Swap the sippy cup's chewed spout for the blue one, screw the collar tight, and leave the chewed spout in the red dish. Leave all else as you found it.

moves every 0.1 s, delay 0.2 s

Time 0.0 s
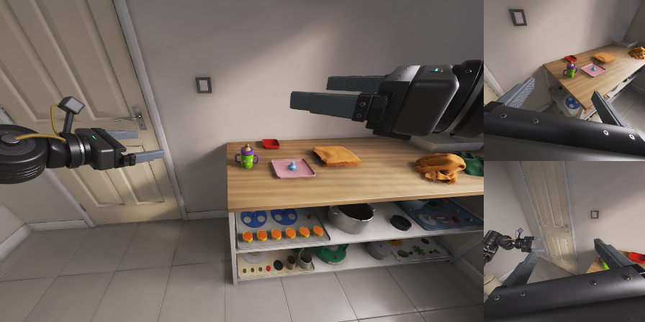C533 R525514320429507570570493571110e634522280 L436553354550533580580517443110e346553283

hold
B504500503
B515500510
B530501520
B543501529
L499503506 B552502534
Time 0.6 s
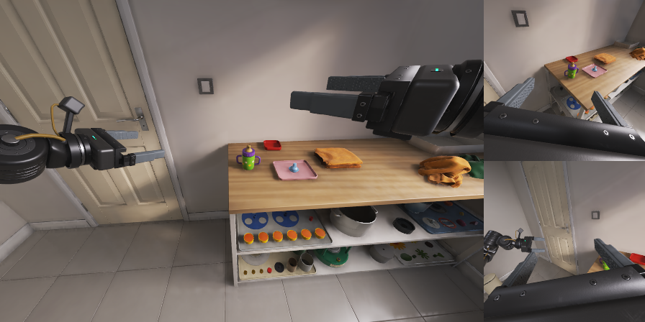C533 R525513320429506570570493571110e634522279 L436553354550532580580518443110e347553284

B559502537
B561502539
B557502537
B551502535
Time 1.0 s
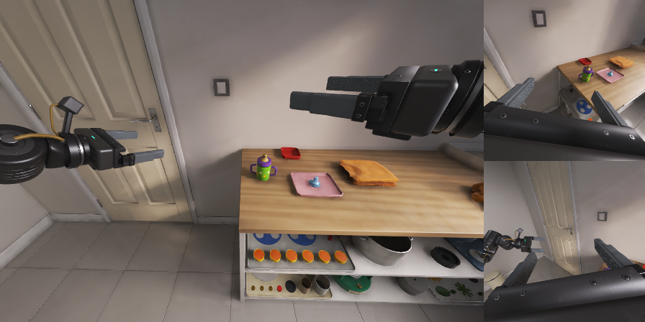C533 R525514320429507570570494571110e634521279 L436553353550533580580518443110e346553282

R499499498 B542501527
B529501518
L501499498 B513500509
hold
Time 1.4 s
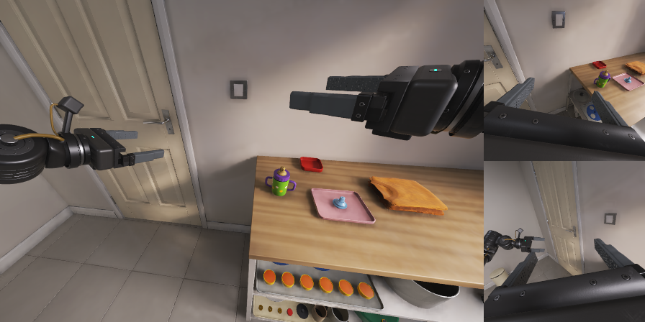C534 R525514320429507570570494572110e634521276 L436553353550533580580517443110e347553281

hold
hold
hold
hold
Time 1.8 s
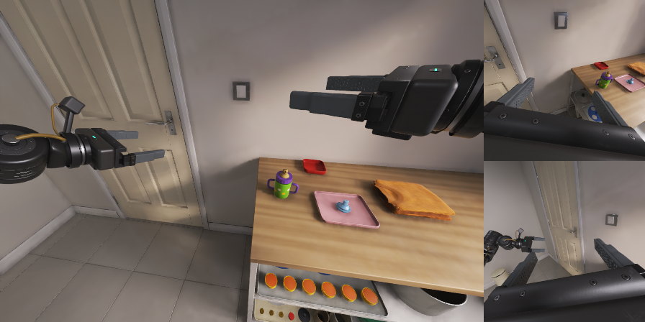C533 R525513320429507570570493571110e634522281 L436553354550532580580518443110e346553284

L500500500
hold
R501499498
hold
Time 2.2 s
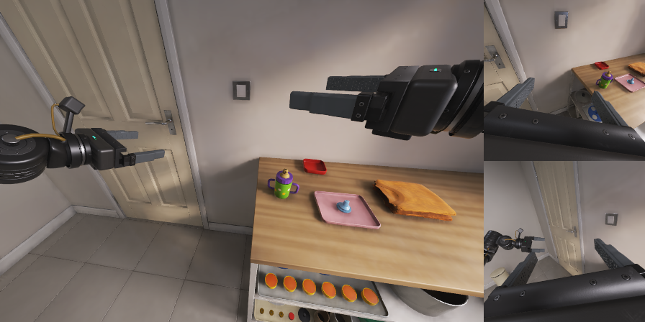C533 R525514320429507570570493571110e634521280 L436553354550532580580518443110e346553283

hold
R500502501497500501500 L503500503501500499500
R501504502494501503497 L507499507503501498495
R502507504488502506500 L513500516505501496500
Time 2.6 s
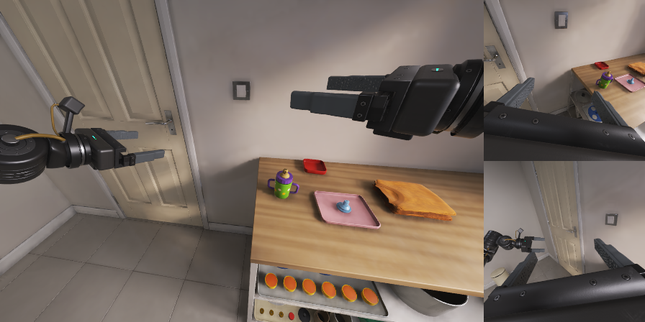C533 R525514320429508570570495572110e634521279 L436553354550532580580517443110e347553283

R502511507481503509494 L518499524507500494488
R503515509475505512500 L522500532510499492500
R504518511470506514497 L525500539512497491492
R504519511468508516500 L527500542512495491500
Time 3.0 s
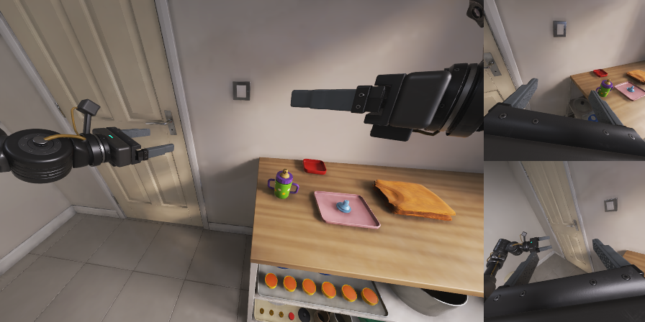C533 R526518323431516570572521566104e633521280 L443553363553520583581517444098e349558290

R505520511466510516496 L530500542512493492494
R505520511466511516500 L536500539510492494500
R505519511467512516497e496497503 L542500533509492497497e546536547
R505520511467514515500e495496503 L550500524507494499500
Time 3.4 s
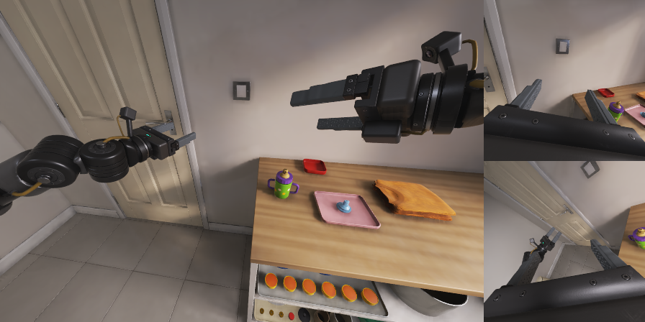C533 R528526327434533567568564536097e632521281 L456553380546501589587515454084e361572306

R506520510468516515497 L555502516505496500500
R505520510468518514500 L560506507
R505519510469519513496 L561511500500500500500
R505519510470520513500 L560518494497501500500
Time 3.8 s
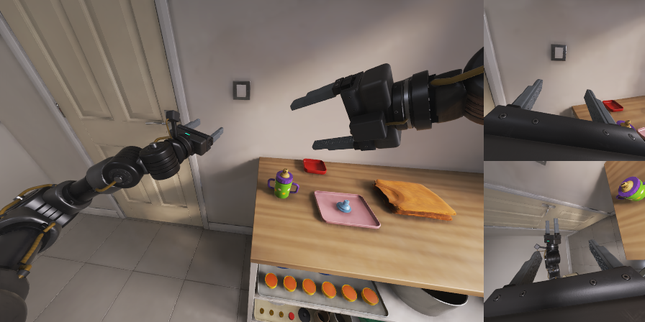C533 R530535332439550562554583486091e629519283 L478554388541494591590518461081e385586323

R505520510470522513497 L558523489495502500500
R506519510471523512500 L554529484493502500500
R505519510472524511500e489491506 L551535480492502500500e547501513
R505519510473525510500e489484500 L546539477490502499500e543491514
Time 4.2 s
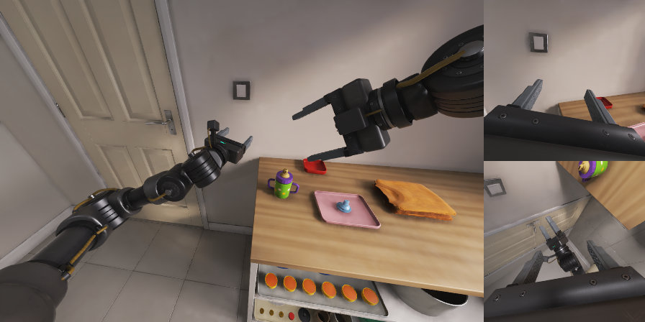C533 R532543337446565554527574438084e625519288 L502564384543501590589515457081e408594331

R506518509474527509500e488485501 L542541475489502499500e536477515
R505518509474528508500e486486503 L538542473488502499500
R505519510475528507497e485487504 L534544474488502499500
R505519510477530507497e484488505 L529548477489502499500
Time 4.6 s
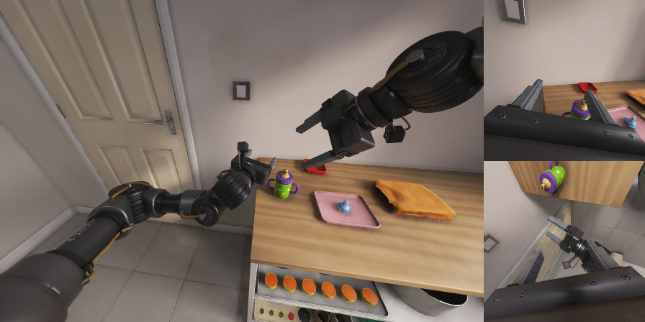C533 R534551341456577545488545412084e620513289 L521581374546514588588508453081e424588337

R506519510477531506497e483489506 L524549484491501500500
R505517509478531505500e481487505 L518548492494501500500
R505516509481530503500e481488505 L513547500496501500500
R504514508484526502500e483493507 L507541506
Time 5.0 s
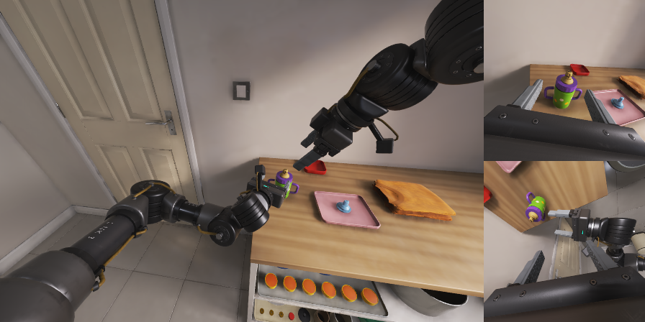C533 R536558344465586536451516414081e615510290 L530599367547524585587501451081e433590336

R503512506487521502500e486495506 L505534507
R503508504491514501500e490494503 L504523505
R503504502495509500500e493494500 L503514503
R501502500e496497499 L501506501e501499500
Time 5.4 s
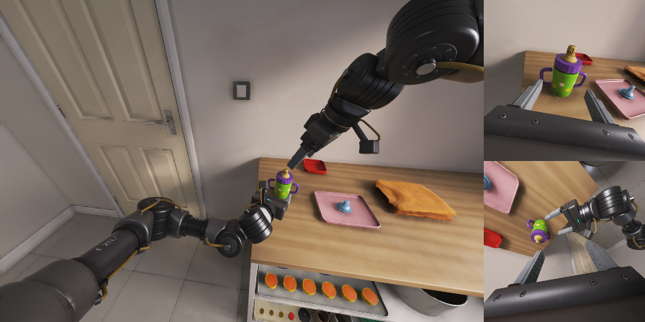C533 R538564347472592527424497435081e608506293 L534615369548526584587500451081e435602331

R499500499500501500500 Le500497502
hold
R500500500
hold
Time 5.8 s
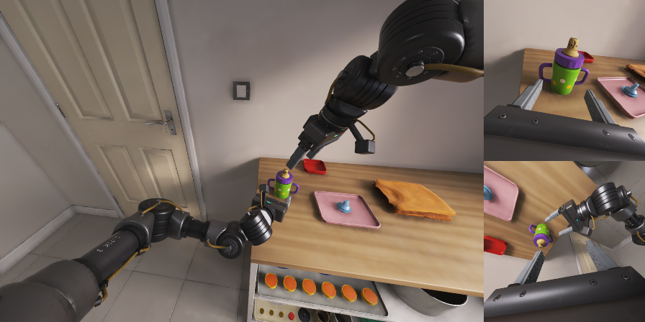C533 R538564348474593526421495439081e606505293 L534618370548526584587500450081e435603331

L500500500
L503501504500499500500
L506502510500499500497
L510504517500499500500
L512505524
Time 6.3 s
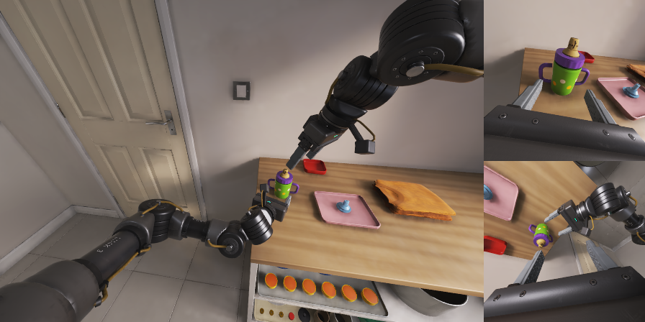C533 R538565348474593526421495439081e607505293 L535618371547526584587500451081e435604331

L514507526
L514507525
L512507522500500500500
L510505518
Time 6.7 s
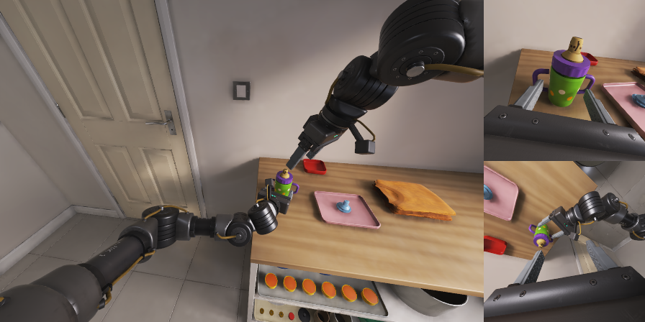C533 R538565348474593526421495439081e607505293 L540620381547526585588500452078e438608328

L507503512
L504502507
hold
L500500501
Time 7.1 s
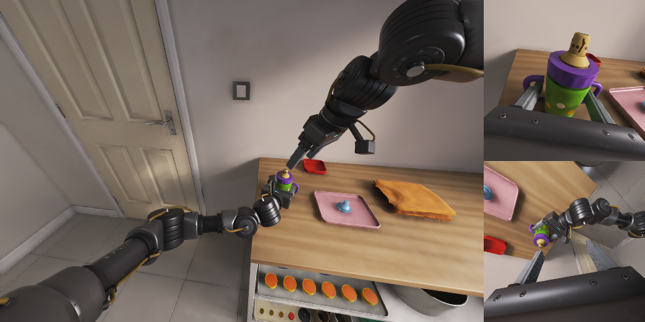C533 R538565348474593526421495439081e606505293 L544622388546526585588500452078e443609327

hold
L500500500500500500472
hold
hold
hold
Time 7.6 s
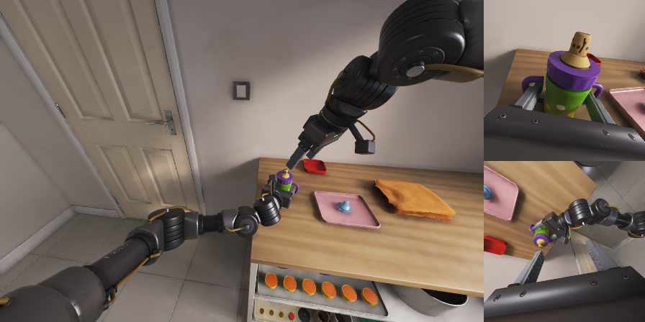C533 R538565348474593526421495439081e606505293 L544623388546526585588500452067e443609327

hold
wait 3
R501501501498503500500 L499497499
R502503502496507500500 L499494498
R502507503494513500500 L501489494
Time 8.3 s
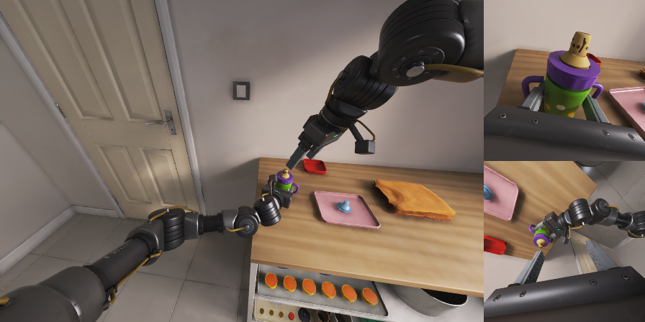C533 R539565348474593525420494440081e606505293 L544622388546526585588500452064e443609327

R502510505492519499500e486496505 L503486487500501500500
R504513507489526499500e478492506 L505485477501503500500
R505514508487532498500e474492508 L506486470501504500500
R505516508486535497500e471495511 L507490467500504500500
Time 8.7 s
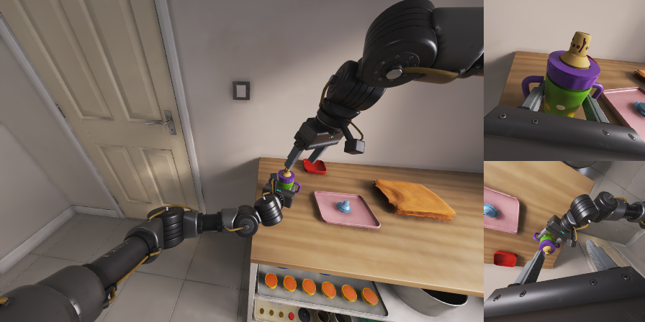C533 R540569350481596520407489465081e600503295 L545617382548526584587500450064e443607328

R506517509487535496500e470500513 L508494469500504499500
R507518511489533495500e469501512 L507497477500503500500
R507520513490531495500 L505498485500502500500
R507520516493526496500e476517520 L502500493
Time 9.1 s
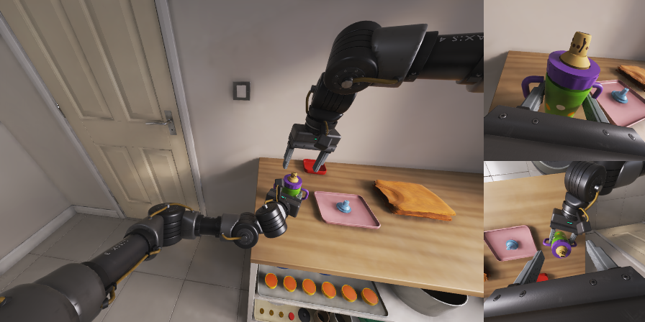C533 R543576354493599508402492516081e588503301 L548614370553526581584500446064e444605329

R507522518495520496500e481524521
R507520519497511497500e484518515
R506517517499505499500e487510509
R504511513e492505505
